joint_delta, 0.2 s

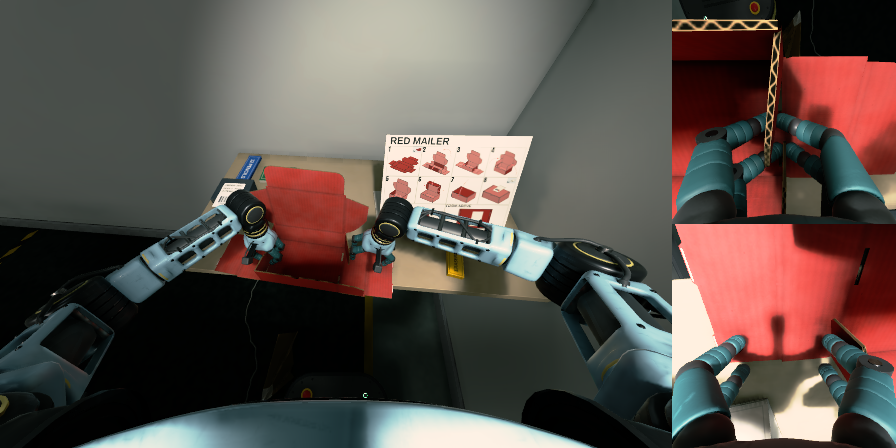R joints 59 38 -83 101 58 -73 -17, 467 -100 32, 17 11 -98, 14 98 14, 79, tips 18 -48 131, 19 48 131, -19 48 131, -19 -48 131. L joints 41 39 -55 92 54 -90 -59, 471 207 12, 0 0 -100, 17 99 0, 0, tips 18 -3 125, 19 -16 126, -19 -7 125, -19 8 125. Torso joints 723. Base. Head 0 52. Camera 124 0 617, 62 0 -79, 0 -100 0

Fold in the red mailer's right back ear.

R513393487442479449547501t500500500i500500500m500500500r500500500 L495492492487490513501500t500488493i500506499m500506498r500493498 T499 B500500500
